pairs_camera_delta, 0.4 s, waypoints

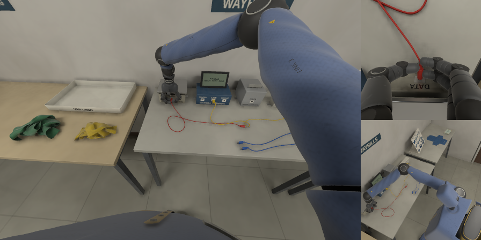R -68 -133 937, 1 62 79, -100 -7 7, 2, tips 0 -15 157, 15 7 160, -15 13 159. Base. Camera 637, 0 -68 -73

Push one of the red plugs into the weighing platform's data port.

position x=+2 y=-10 z=+9 rotation rx=-0.1 ry=-0.1 rz=-0.1 grip=-2 thumb thumb_x=+0 thumb_y=+19 thumb_z=-13 index index_x=+0 index_y=-18 index_z=-11 middle middle_x=+0 middle_y=-17 middle_z=-9 | base forward=+0 left=+0 turn_left=+0.0
